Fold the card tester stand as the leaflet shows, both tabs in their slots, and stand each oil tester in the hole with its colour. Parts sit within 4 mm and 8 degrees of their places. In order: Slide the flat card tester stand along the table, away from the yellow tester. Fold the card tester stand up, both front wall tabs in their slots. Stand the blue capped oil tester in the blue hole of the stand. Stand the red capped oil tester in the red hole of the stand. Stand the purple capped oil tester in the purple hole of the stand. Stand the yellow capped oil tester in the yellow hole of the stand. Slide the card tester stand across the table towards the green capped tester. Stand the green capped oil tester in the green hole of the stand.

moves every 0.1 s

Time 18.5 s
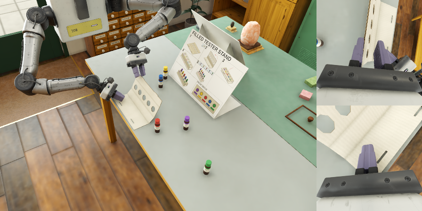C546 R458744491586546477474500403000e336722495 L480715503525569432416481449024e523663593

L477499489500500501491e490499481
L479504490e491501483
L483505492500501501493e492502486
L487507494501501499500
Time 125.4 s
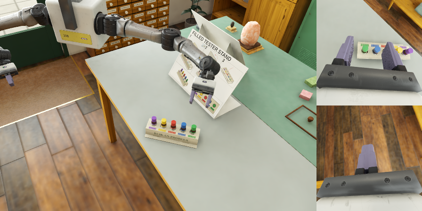C546 R307734507542548423412500452000e235706605 L547699437470550419406500535060e522686545

hold
R500500500500500500540
R500500500500500500540
R500500500500500500540
R500500500500500500540
R500500500500500500540
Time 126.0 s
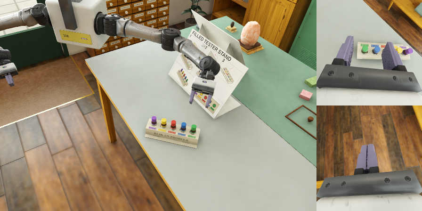C546 R307734507542548423412500452005e235706605 L547699437470550419406500535060e521686545

R500500500500500500540
R500500500500500500540
R500500500500500500540
R500500500500500500540
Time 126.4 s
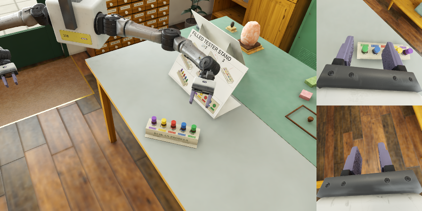C546 R307734507542548423412500452036e235706605 L547699437470550419406500535060e521686545

R500500500500500500540
R500500500500500500540
R500500500500500500535
hold
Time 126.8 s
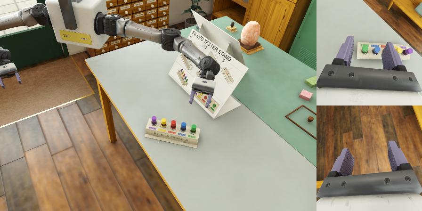C546 R307734507542548423412500452077e235706605 L547699437470550419406500535060e521686545

hold
hold
hold
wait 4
R500499500
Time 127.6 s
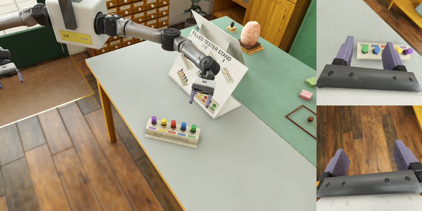C546 R307734507542548423412500452094e235706605 L547699437470550419406500535060e521686545

hold
hold
hold
hold
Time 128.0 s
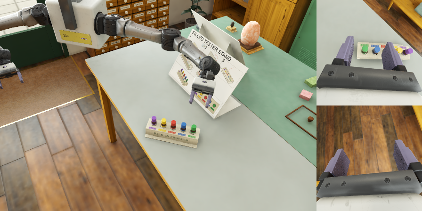C546 R307734507542548423412500452094e235706605 L547699437470550419406500535060e521686545

hold
hold
hold
hold
